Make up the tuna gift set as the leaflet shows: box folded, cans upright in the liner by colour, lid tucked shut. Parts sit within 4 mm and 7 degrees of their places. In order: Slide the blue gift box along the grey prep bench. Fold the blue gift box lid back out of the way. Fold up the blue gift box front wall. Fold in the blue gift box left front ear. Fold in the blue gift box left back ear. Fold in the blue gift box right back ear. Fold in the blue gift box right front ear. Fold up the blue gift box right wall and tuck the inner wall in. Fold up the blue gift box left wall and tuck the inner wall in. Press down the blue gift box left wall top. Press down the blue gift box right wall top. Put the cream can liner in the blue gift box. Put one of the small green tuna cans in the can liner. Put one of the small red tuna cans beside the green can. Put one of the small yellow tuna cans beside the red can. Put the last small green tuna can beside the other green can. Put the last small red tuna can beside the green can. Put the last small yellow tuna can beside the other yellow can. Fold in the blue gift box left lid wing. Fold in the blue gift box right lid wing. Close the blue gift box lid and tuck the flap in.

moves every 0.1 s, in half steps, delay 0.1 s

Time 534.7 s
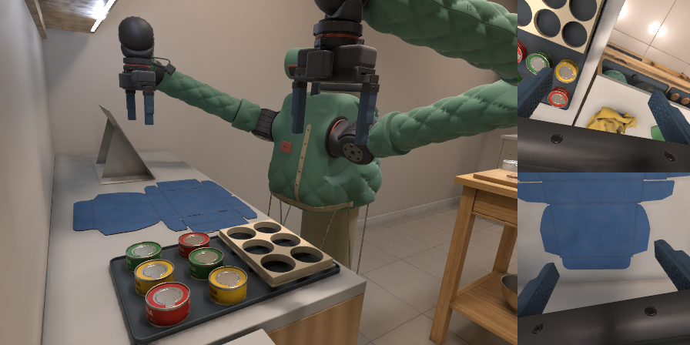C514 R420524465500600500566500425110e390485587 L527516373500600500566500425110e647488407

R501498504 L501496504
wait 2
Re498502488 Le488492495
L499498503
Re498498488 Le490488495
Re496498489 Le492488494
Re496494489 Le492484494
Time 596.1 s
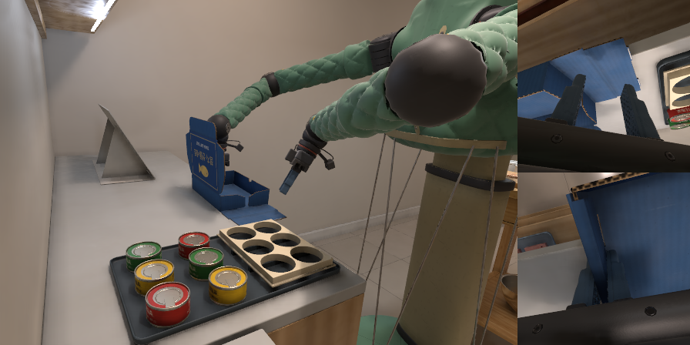C514 R465587534500600501551501414009e516489641 L523571472448584482505483402042e560496360

L540520500509456541500e517586526
L539524496510456543500e518586530
L539534491509460541500e523584526
L531558477506470532500e532572513
L514578464504478520500e537554498
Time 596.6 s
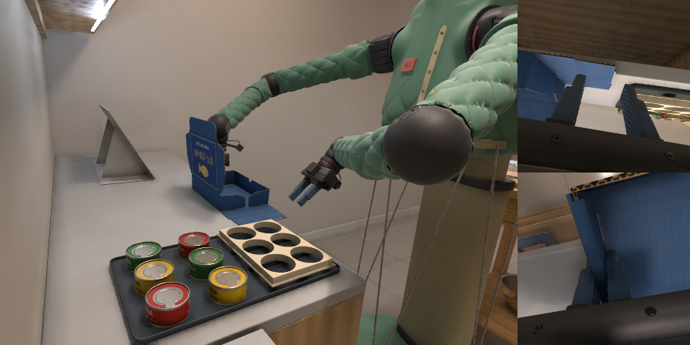C514 R465587534500600500551501414009e516489641 L532581470431564466544500410042e566518366

L487576460501490510500e530526488
L467564464e517506486
L453554467500500500500e508496487
L453538473e503492491
L470496485e497484490
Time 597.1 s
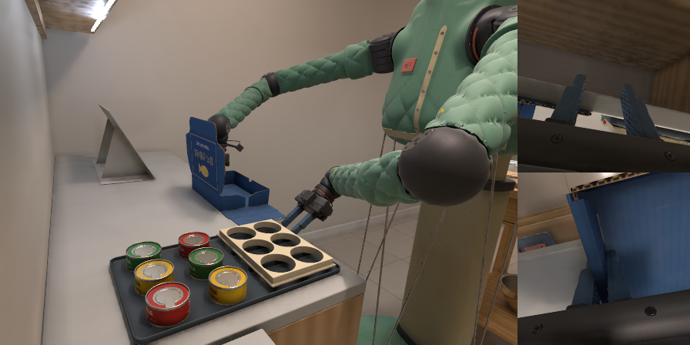C514 R465587534500600500551501414009e516489641 L524597461430561463548503413042e571521364

L489454497e492474488
L495434510505504503500e488468489
L487434519508510504500
L476442529513520506500
L469448540516526511500e494462481
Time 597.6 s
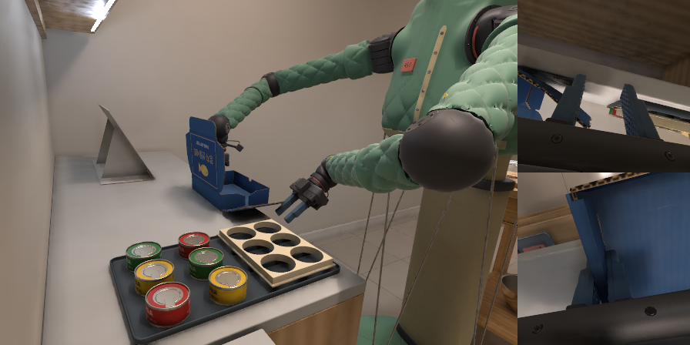C514 R465587534500600499551499414010e516490641 L519584464426561472541508409041e569514360

L463456548519528513500e491464486
L464466550516524510500e487474498
L466470551e472488524
L472476551500498500500e459502547
L483486533
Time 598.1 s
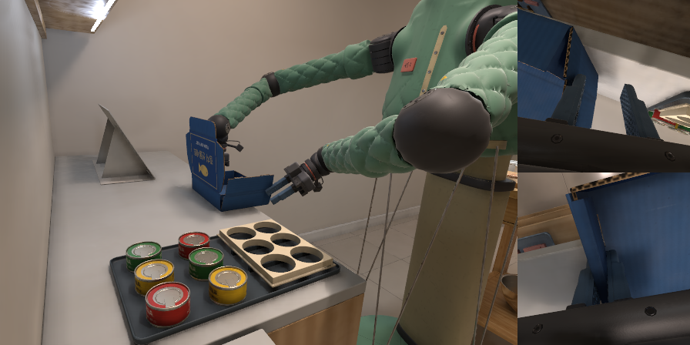C514 R465587534500600500551500414010e517489641 L510575477420558489527519406041e563509364

L498496507499498498500
L521512468503500495500
L543528440506498487500e547496445
L555540431508490472500e549494444
L557542437507484458500e542492455
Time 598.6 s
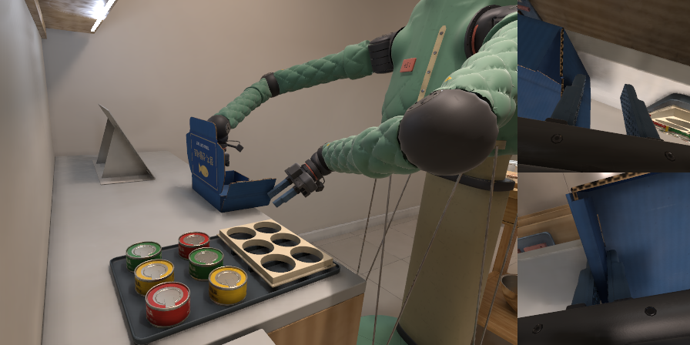C514 R465587534500600500551500414010e516490641 L516580469427567487533519408042e570508356

L554528447510486448500e540482453
L545510452516490446500e540466447
L513488456522494446500e535446445
L478470459530498444500e526434451
L454456462535500445500e517432461
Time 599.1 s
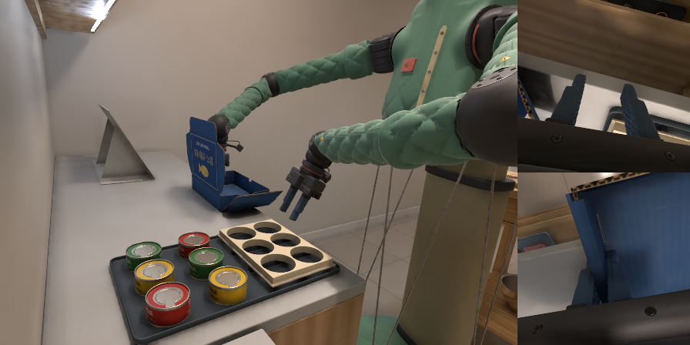C514 R465587534500600500551500414010e516489641 L523582456468595497548513413042e579498343

L449452466534500449500
L467466481522500470500
hold
hold
L502496499500500500500
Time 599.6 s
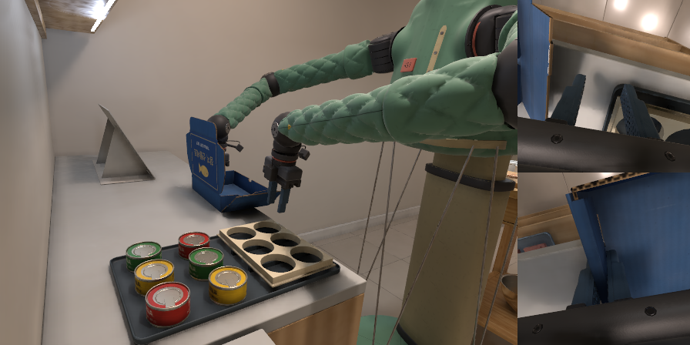C514 R465587534500600500551500414010e516489641 L516575452492599513551515415042e581491339

hold
L499498503503500501500
L487492523511500507500
L473484547519500513500
L467474555523500513500e490516514
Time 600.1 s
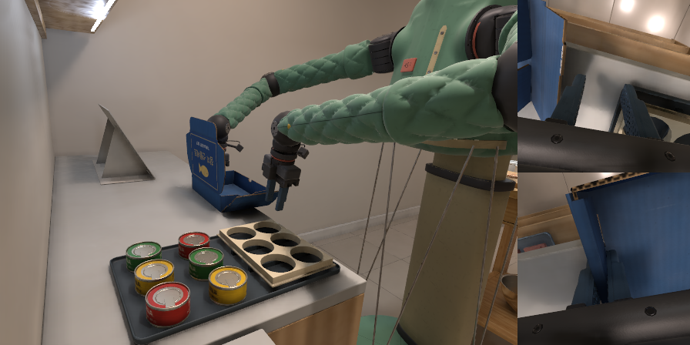C514 R465587534500600500551500414010e516489641 L512573457487597520550524417042e581493340

L467466555521500512500e485510513
L467466555516500510500e474508523
L468476557510500505500
L469482554
L471488552501500502500
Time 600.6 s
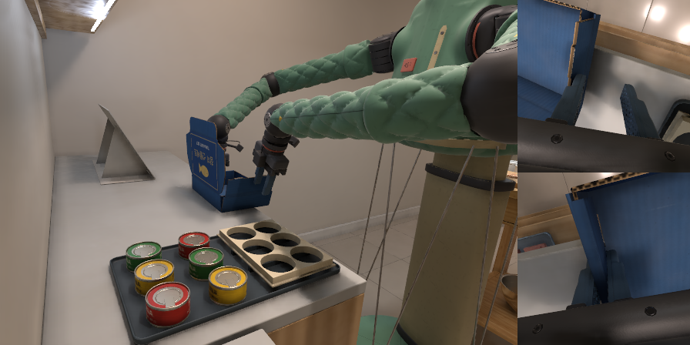C514 R465587534500600500551500414010e516489641 L502567473481593532548537421042e574495346

L473500547
L474512544e461514542
L480526536e470520537
L486536528500500500500e477524533
L491542518495500497500e475518533
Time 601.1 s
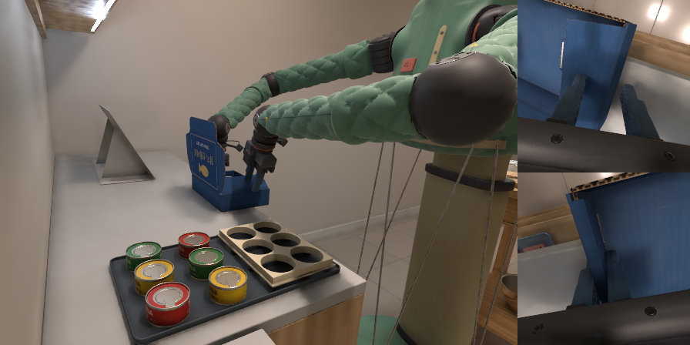C514 R465587534500600500551500414010e516489641 L497572482481593531548536420041e565499356

L494542508487500492500
L496540501479500486500
L501536497471500482500
L503526497466500480500
L504518494467500481500
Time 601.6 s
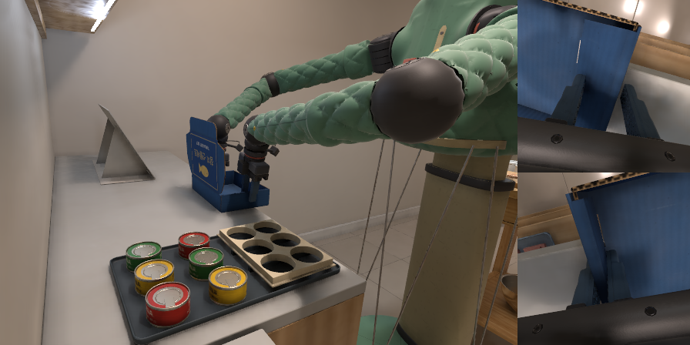C514 R465587534500600500551500414010e516489641 L496581484493599512551514415042e555498368

L507520489477500487500
L511522484487500492500
L510516484
Le494498508
hold
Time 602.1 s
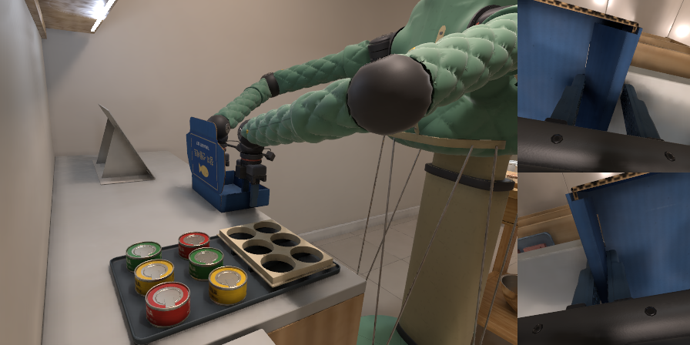C514 R465587534500600500551500414010e516489641 L497585482500600500552500414042e551497372

hold
hold
L503498497499500498466
hold
hold
L503500497498500501500
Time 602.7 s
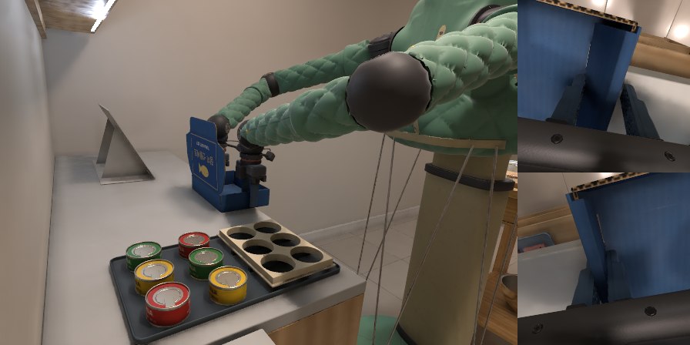C514 R465587533501600500552499414010e516489641 L497585482500600500552500414025e551496372

hold
hold
R504520501
L499510503
L499516503
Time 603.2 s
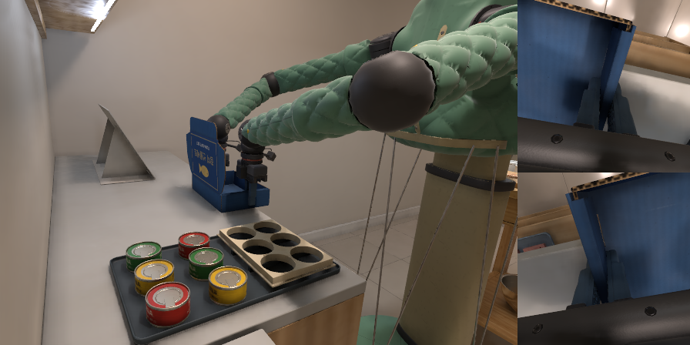C514 R465587533500600500552500414010e516489641 L497584481500600500552500414010e551496372

L499524503500500500497
L501528502
L501532502
L501528502
hold
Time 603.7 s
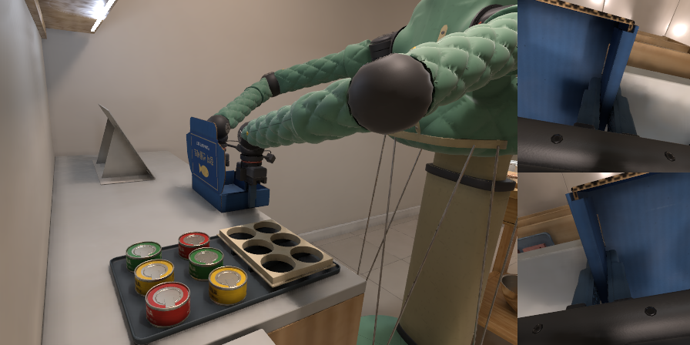C514 R465587534500600500551500414010e516490641 L497587481500600499552499414010e551497373

hold
L501522504
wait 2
R502510499 L502510499500500500500
R498500494 L499500496
R478498484 L480498485500500500500
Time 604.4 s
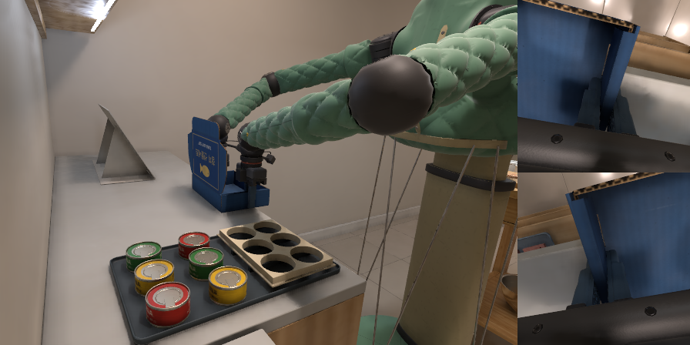C514 R464587533501600500552500414010e516490641 L497587481501600499552499414009e551497373

R459498471 L462498473e496492501
R453498465e466506446 L453498465e493490504
R506496498 L516496505500500500497e500510506
L540496520
hold
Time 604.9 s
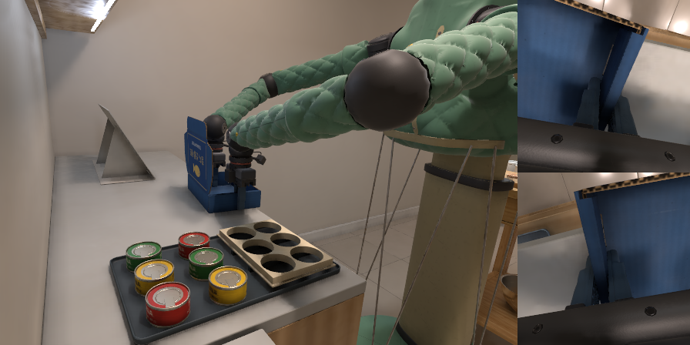C514 R462587532500600500551500414010e515490639 L494587479501600499551499414010e551497372

R503496501500500500500
hold
R501494497 L502496499
R501484497 L501488497
R496480493 L496482493
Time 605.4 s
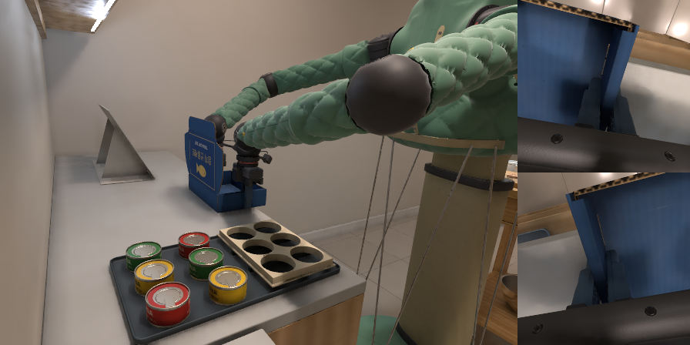C514 R462586532501600500552500414010e515489639 L495586479501600499551499414009e551497372

R478486484 L480486483
R462496474 L464496474
R455498471 L454500469
R457500470 L457502470e490494509
R462500474 L462502474e491498511
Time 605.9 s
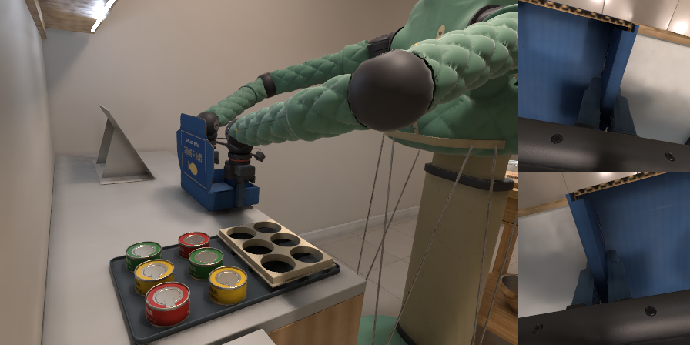C514 R453584527501600500552500414010e510491632 L486584474501600499551499414009e551495371

R473502481 L473504481e494506513
R488508489 L488510489e494512515
R501510496 L501512496
R504506499
hold
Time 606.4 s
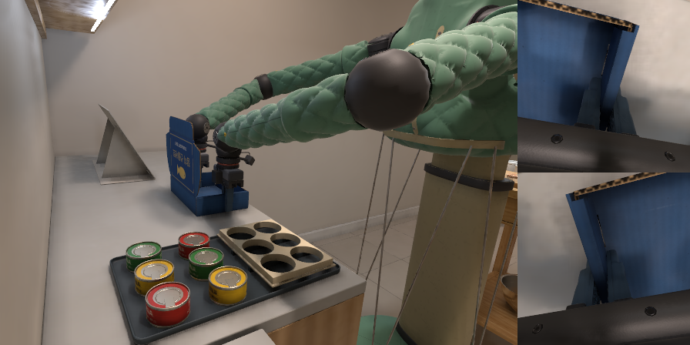C514 R448587523501600500552500414010e509492628 L481587471501600499551499414009e551495372

L502500499
hold
hold
R502498499500500500519 L502500499498500501519
hold
hold
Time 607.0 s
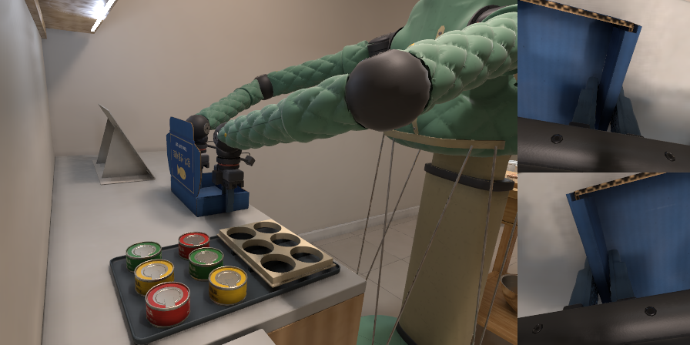C514 R448587524501600500552499414028e509492628 L481587471501600498551498414028e550495372

hold
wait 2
R502496499 L502496499
R501472497501500502500 L502472499503498501500
R501442497e492480496 L502442499
R502424499e492470501 L501426496
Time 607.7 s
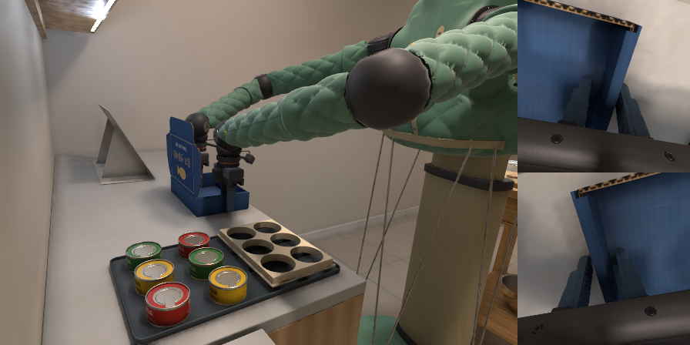C514 R448580523500600500552500414029e509490629 L481579471500600499552499415028e551493370

R499426503500498500500 L504430492501500502500
R493452511 L508454485
R488488521 L516490478
R491514518 L513512481e505508496
R496518508 L505518490e499508504
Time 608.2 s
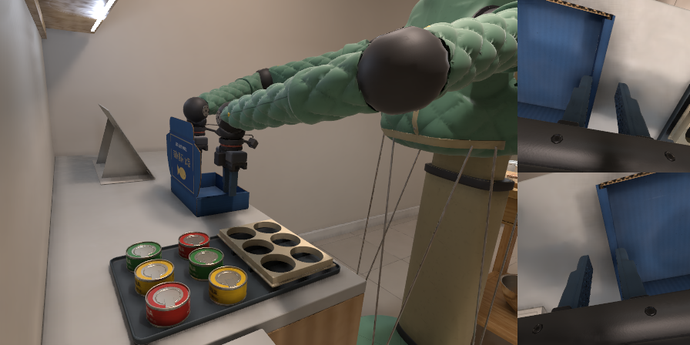C514 R446573527500600500552500415029e509486632 L483574467499600500552500415028e553489366

R502518499 L501518497
R502524499 L501526497
R502526499 L501526497
R501524502 L503524497
R501502502 L503504497
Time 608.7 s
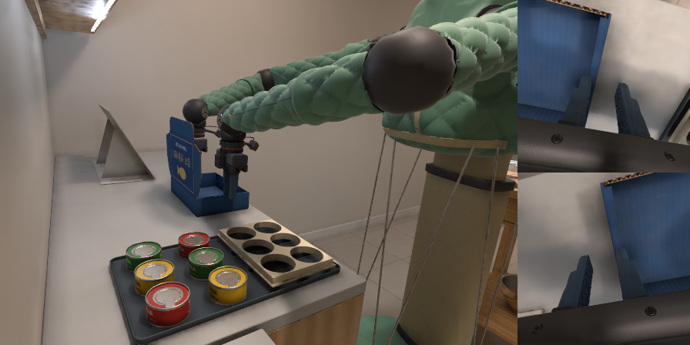C514 R446574527500600499552499415029e509487632 L483574467498600501552501415028e553489366

R501474502503498501500 L504480494
R498450507501486502500 L515456480497498499500
R494434515497468503500e499470509 L532438462e522470463
R494436519494456502500 L555444436e540468443
R490446522494450500500 L568464419e556478433
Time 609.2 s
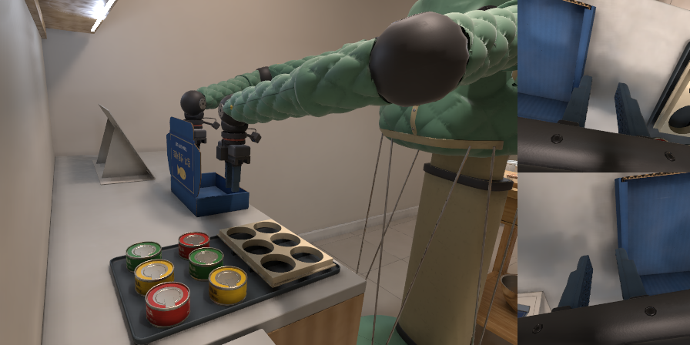C514 R443563530500600497568498427029e511481636 L488565459499600500553500415028e559483357

R486456521494446500500 L570480406e569486427
R480462521494448500500 L564492406501498497500e573494432
R479466526493448498500 L565500403e579494432
R481462525493448498500 L566502405e582492435
R483458525494446500500 L570506404e587494438
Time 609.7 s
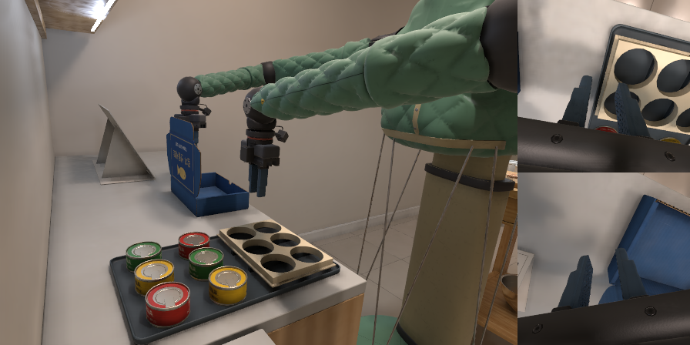C514 R438553536504600491595493469029e513476641 L505563434500600500554500416028e581479336

R487458523494448500500 L569510408500498500500e586498447
R492472515496464501500 L547508438
R498488507 L520504472
R500498500500498500500
hold
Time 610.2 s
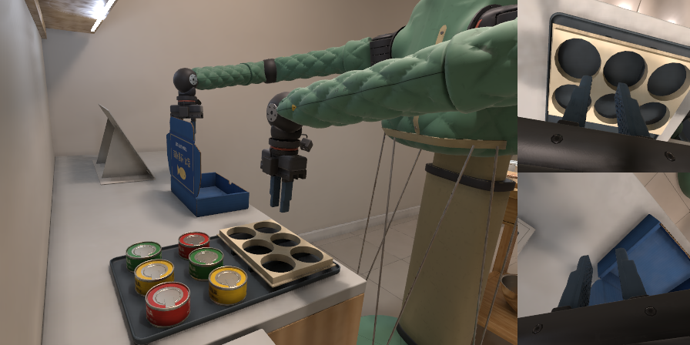C514 R436548540506599489600493494029e514474642 L515565421500600500554500416028e595478328

hold
hold
R506494500
R507494502 L506496500
R507494502 L504496501
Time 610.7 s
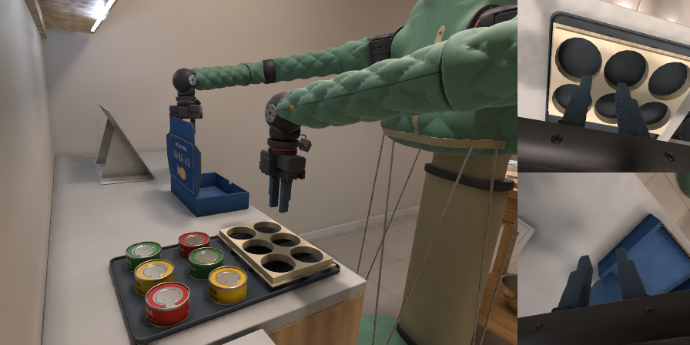C514 R436548540506599490600493494029e514474642 L515564421500600500554500416028e595478328

hold
hold
hold
L501534497
L500566500500502500500
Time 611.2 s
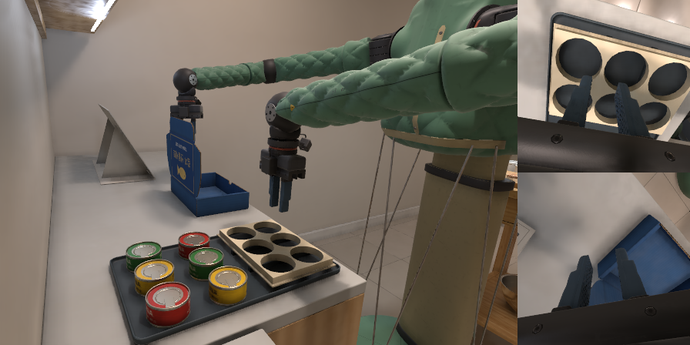C514 R436548540506599489600493494029e514474643 L515569421500600500554500416028e595479328

L502572499
L502554499e485526513
L502544499e485522513
L502534499e485518513
R502496499 L504520499e490514509
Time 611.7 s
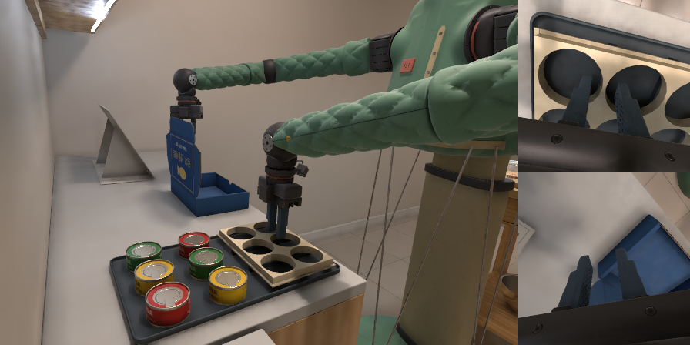C514 R436547540506599489600493494029e514474643 L514583421500600500554500416028e593486330

hold
hold
hold
L502498499500500500472
hold
hold
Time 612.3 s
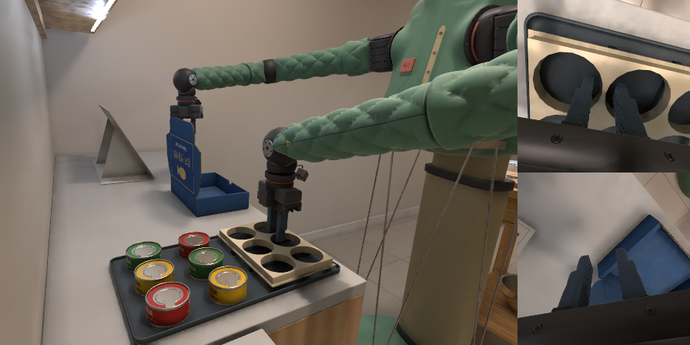C514 R436548540506599489600493494029e514474643 L514583421500600500554500416005e593487331

hold
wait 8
L504484499
L504462499
L502436499
L501418504e492466496
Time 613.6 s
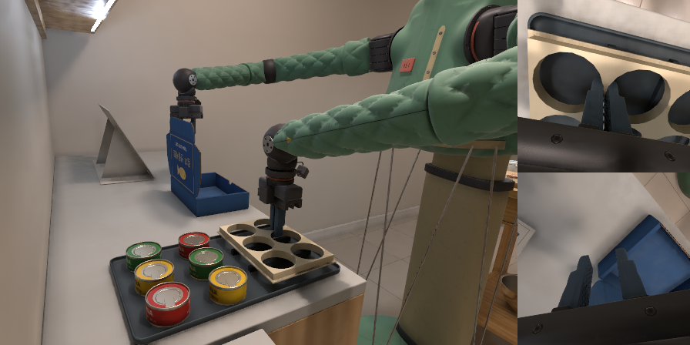C514 R436548540506599490600493494029e514474643 L515578421500600500554500416004e594484329

L497420528e471468509
L492438566499500498500e441484532
L486460593498500494500e416502553
L482468607e407508564
L478474608501502496500e407508570
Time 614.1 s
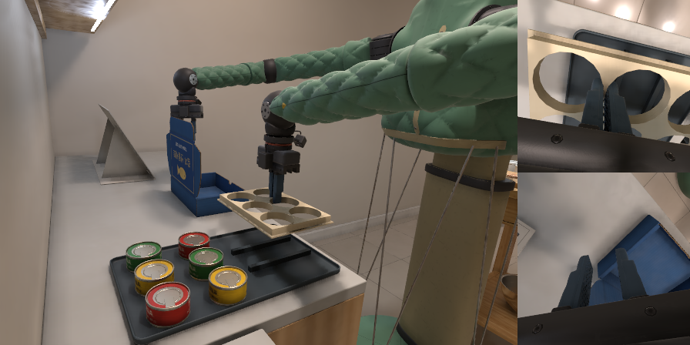C514 R436548540506599490600493494029e514474642 L512562436502600499554498416004e579479337

L476478607501502496500e409510576
L468484603e411510582
L460492602501500497500
L452498598
L446504598499500498500
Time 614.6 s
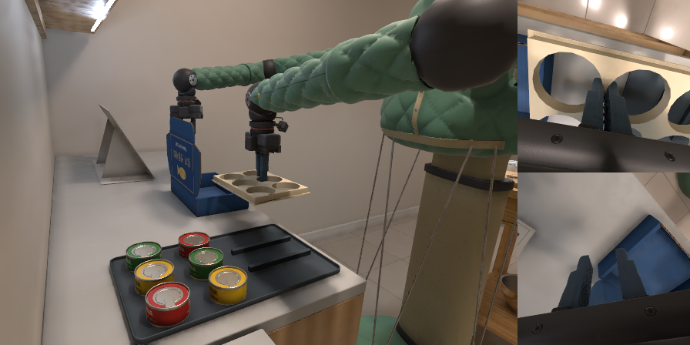C514 R436548540506599490600493494029e514474643 L503559464506600499553496415004e557482358

L446512598e424516603
L445516596500502500500
L446516591500502500500
L448518591502500499500
L444514581501500497500e451518602
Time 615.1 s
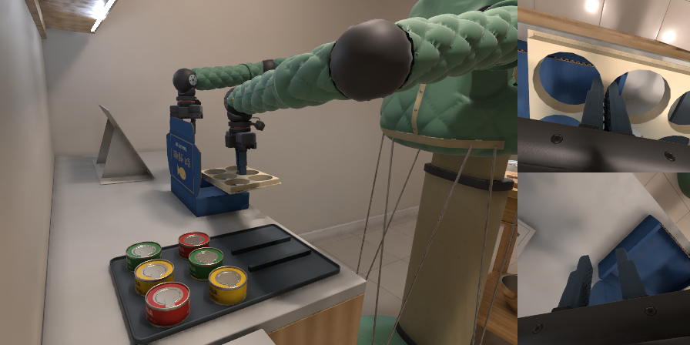C514 R436548540506599489600493494029e514474643 L487563491508600499552495415004e541487383

L436506569500500494500
L429496553499500492500
L425492541499500490500
L442490527499502492500
L477494512
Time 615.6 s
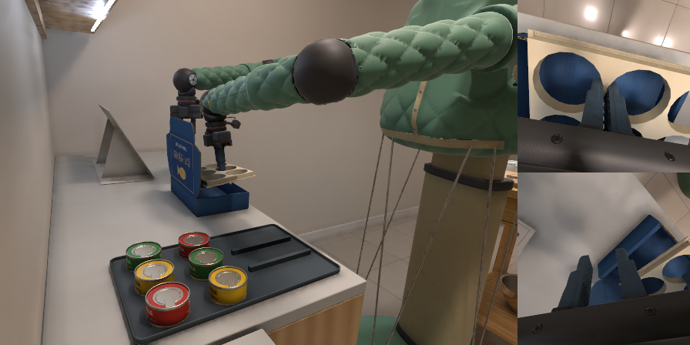C514 R436548540506599489600493494029e514474642 L468564507517599498551490415004e532488406

L497496499
hold
hold
hold
hold
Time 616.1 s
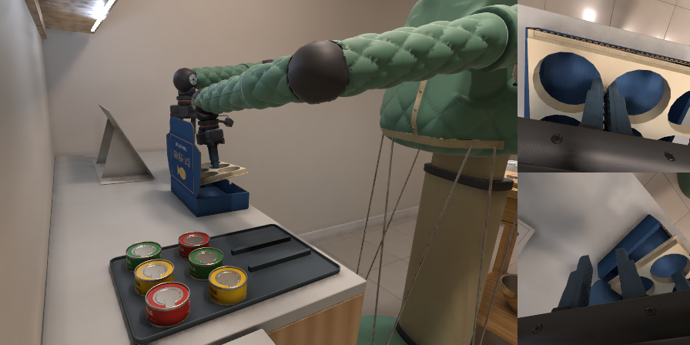C514 R436547540506599490600493494029e514474642 L467564507517599499551490414004e531488407

L500498500
hold
hold
hold
L501512496
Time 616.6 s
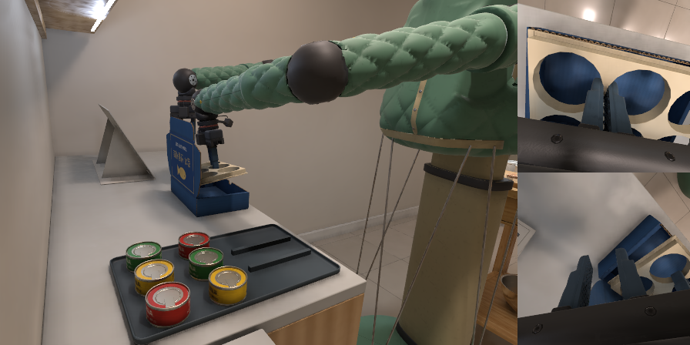C514 R436548540506599489600493494029e514474642 L466564508517599498551490414004e531488407

L498526494
L494530496
L494524500500500500500e495512529
L494522502e495514531
L496520499e497520528
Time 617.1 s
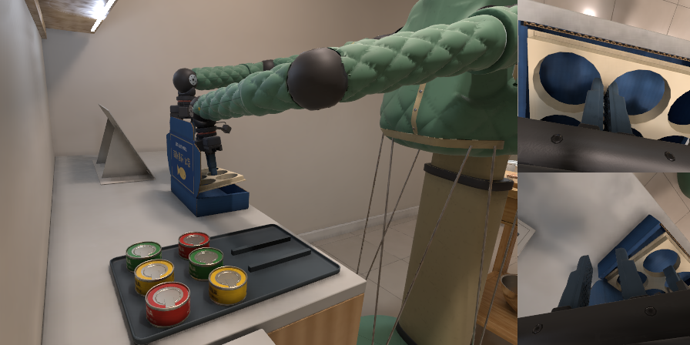C514 R436548540506599489600493494029e514474642 L464572507518598498551490414004e531491409

L499524498e498522526
L501526497
L502524499499500504500
L504522499500500506500
L506518500501500510500
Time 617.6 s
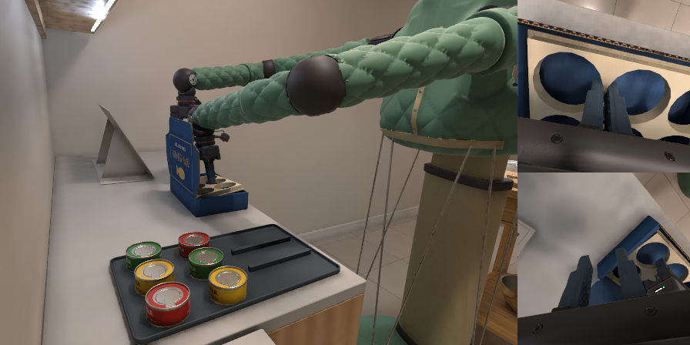C514 R436548540506599489600493494029e514474642 L464578507516599498551490415004e532495410

L504514499502500512500
L504514499502500512500
L506514498502500512500
L506514500502498512500
L504514501502498512500
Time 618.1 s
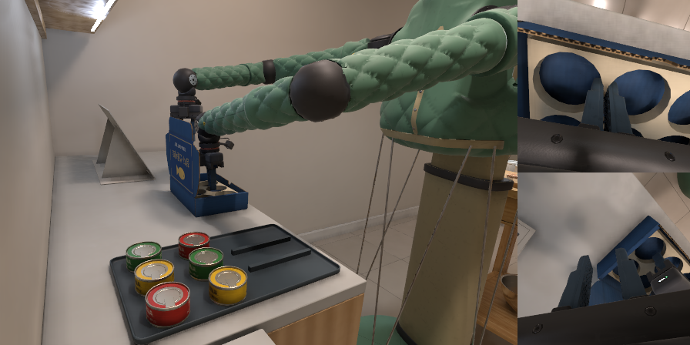C514 R436548540506599489600493494029e514474642 L464583507506600500552497415004e534497407

L504514499501500508500
L501510497499500504500
L502504499
hold
hold
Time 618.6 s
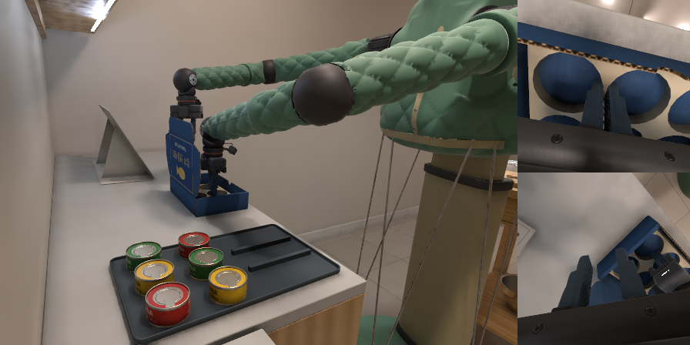C514 R436548540506599489600493494029e514474642 L465586507501600500552500415004e534498406

L502496499
hold
hold
hold
L503496497500500500540
L503498497500500500540
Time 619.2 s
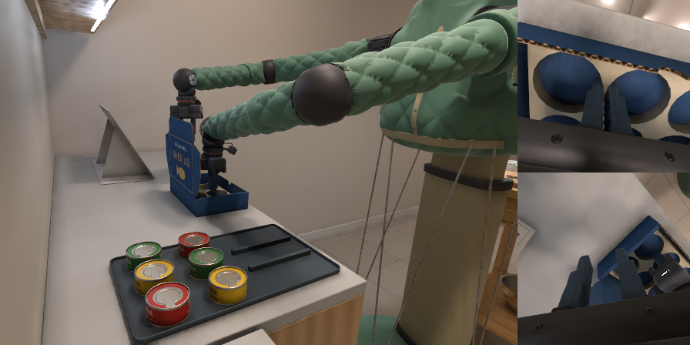C514 R436548540506599489600493494029e514474642 L465586507501600500552500415005e534498406

L504502499501500502540
L504502499501500502540
L502498499500500500540
L502496499500500500538
hold
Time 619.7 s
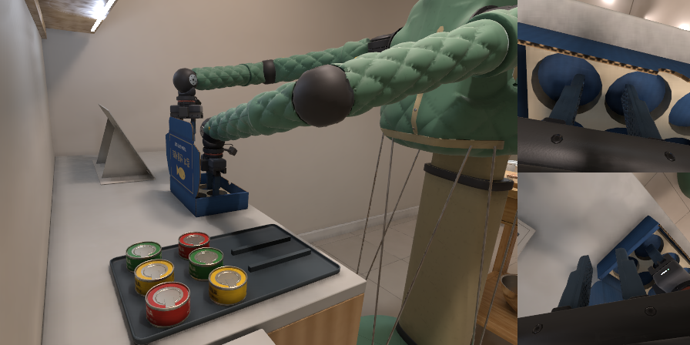C514 R436548540506599489600493494029e514474642 L465587508500600500552500415065e535498406

hold
hold
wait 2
L502474499
L504444499
L508422485500508500500e494464487
